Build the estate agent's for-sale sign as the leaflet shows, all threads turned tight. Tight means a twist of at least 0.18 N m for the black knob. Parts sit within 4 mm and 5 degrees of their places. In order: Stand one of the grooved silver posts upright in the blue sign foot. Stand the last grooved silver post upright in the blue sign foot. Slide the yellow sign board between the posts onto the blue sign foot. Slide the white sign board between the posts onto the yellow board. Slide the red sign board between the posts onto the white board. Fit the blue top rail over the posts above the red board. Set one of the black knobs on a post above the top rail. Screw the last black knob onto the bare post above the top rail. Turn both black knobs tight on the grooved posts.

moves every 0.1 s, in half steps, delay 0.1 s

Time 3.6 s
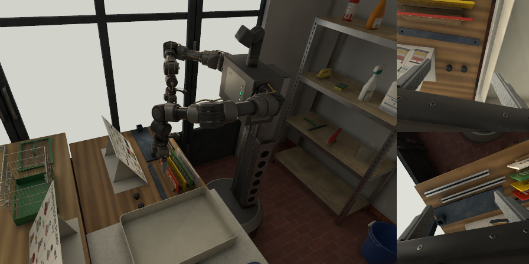C536 R475726620500600500533500406110e470645677 L473725490500600500533500406110e526633467

hold
R500496500 L500496500
R500484500e500484500 L500484500e500484500
R500468500e500468500 L500466500e500466500
R500452500e500452500 L500452500e500452500
R502444501e500446500 L502444501e500448500
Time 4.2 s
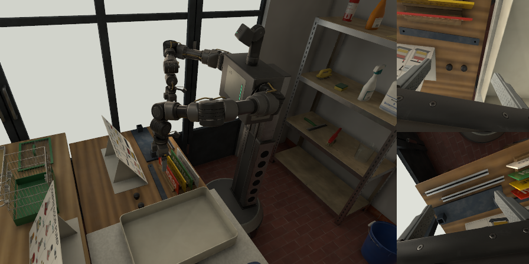C536 R475723620500600500533500406110e470642677 L473721490500600500533500406110e526630467

R502440501e500444500 L502440501e503446499
R500448500e500450500 L500448500e503450499
R500456500e500458500 L500458500e500458500
R500458500e500458500 L500458500e500458500
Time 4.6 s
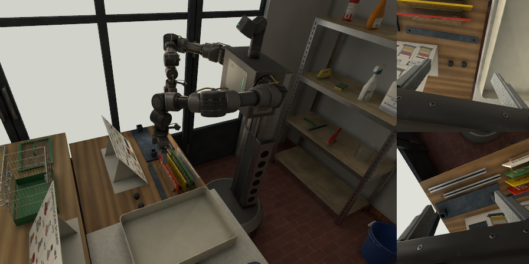C536 R475712620500600500533500406110e470631677 L473710490500600500533500406110e526620467

R500458500e500458500 L500458500e500458500
R500460500e500460500 L500460500e500458500
R502460501e500460500 L502462501e500460500
R502470501e500466500 L502470501e498466499
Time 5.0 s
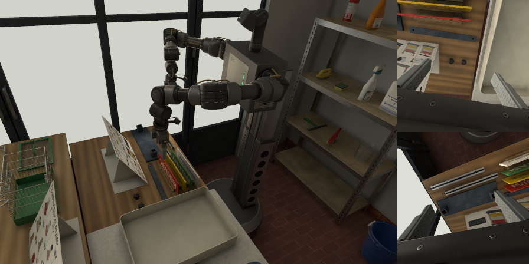C536 R475704620500600500533500406110e470623678 L473702490500600500533500406110e526611467

R500484500 L501484498e498482499
Le501492498
L500500500
hold
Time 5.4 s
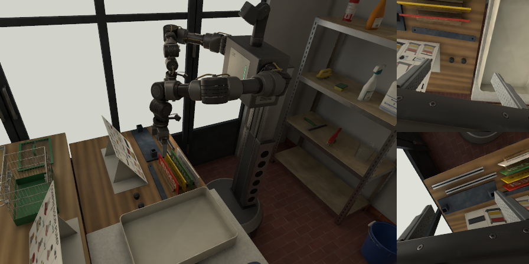C536 R475700620500600500533500406110e470618677 L473698490500600500533500406110e526607467

hold
hold
B499500503
B498500514
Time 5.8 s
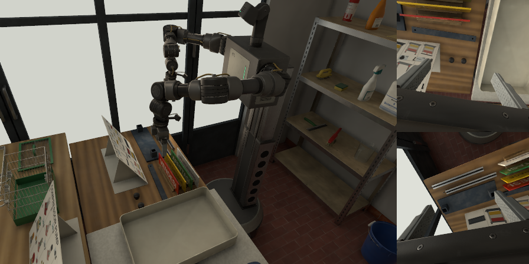C536 R475700620500600500533500406110e469619677 L474698490500600500533500406110e526607467

B495500531
R502498494 L502500494 B493500547
B490499560
L506500494 B489499567
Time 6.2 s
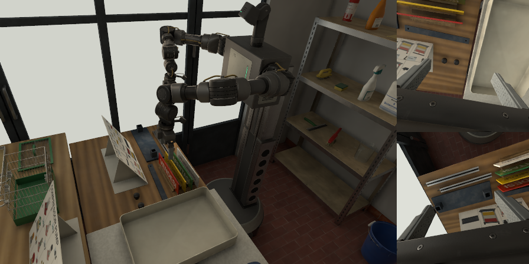C536 R474700611500600500541500409110e465619668 L483698482500600500541500409110e537607462

B489499569
L504498501 B489499567
B490499561
B492500549
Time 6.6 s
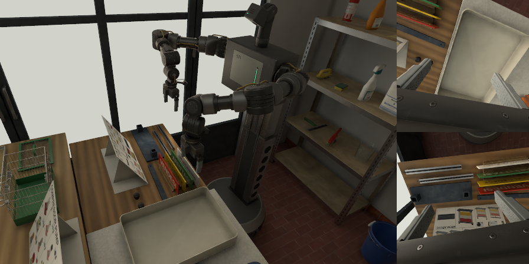C536 R478700584500600500561500420110e454619635 L516698460500600500561500420110e576607454

L497498503 B494500536
B497500521
R497500503 L495500502
hold
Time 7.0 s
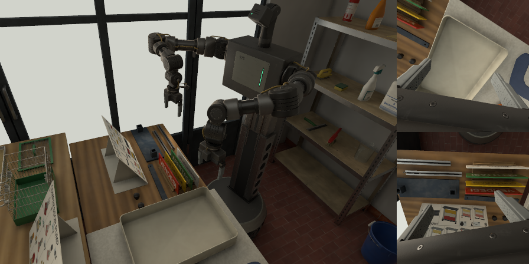C536 R481699574500600500568500426110e453618625 L531698454500600500568500426110e587607453

L495500502
R499500502
hold
hold
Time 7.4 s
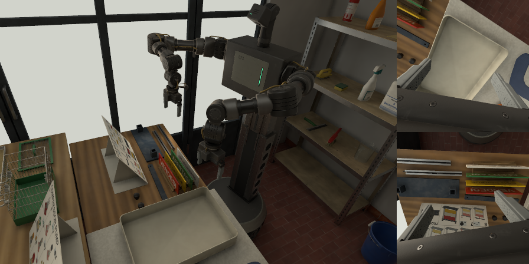C536 R480700575500600500567500426110e453618626 L529698455500600500567500426110e586607453

hold
hold
hold
R492518512494488498500e499496529
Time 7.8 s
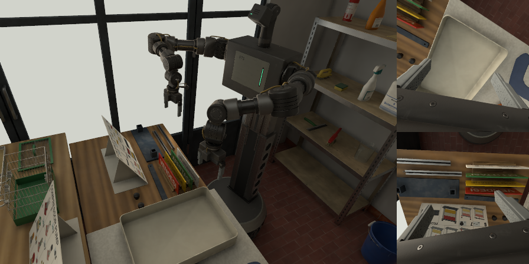C536 R481700575500600500567500426110e453618626 L529698454500600500567500426110e586607453

R483540524486476497460e503500560
R471568541478462497460e503520602
R464588551473454497460
R459602558472448497460
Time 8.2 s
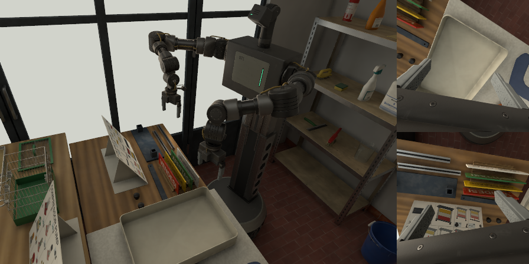C536 R477709580503600491580492440101e454622643 L530698454500600500567500426110e587607453

R458606560470444496460
R461606559469444498460
R465606558468442500469
R467606559468442502500e527536556
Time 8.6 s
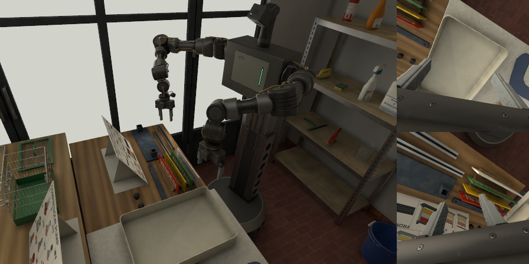C536 R469730591513596474595481477043e460634664 L529698455500600500567500426110e586607453

R467602560465444505500e522536535
R463600564461448508500e519542524
R465600566459450509500e518550510
R469598561458454511500e513564492
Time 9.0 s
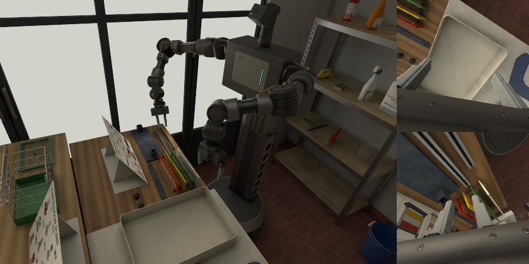C536 R463748602522589460598482513034e463639669 L529698454500600500567500426110e587607453

R476592547460460512500e514576477
R490578524469472511500e514576471
R501560503478482507500
R505532491
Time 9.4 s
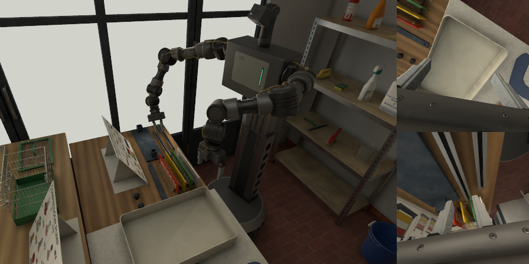C536 R458767611529579445590497543034e466653665 L529698455500600500567500426110e586607453

hold
hold
hold
R508516488
